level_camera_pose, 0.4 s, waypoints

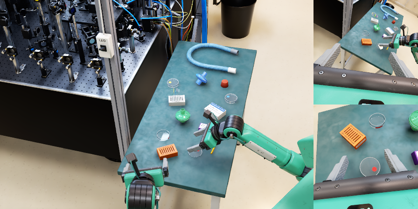R 90 1259 1156, -70 66 28, 36 -2 93, 82. L -84 1016 840, 3 44 90, 99 -13 3, 110. Base. Camera 1332, -3 67 74, 100 5 0
R523815539430566528536498593082 L479754460503544590599487503110 B500500500

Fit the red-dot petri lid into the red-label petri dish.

R521816539430566527536499593082
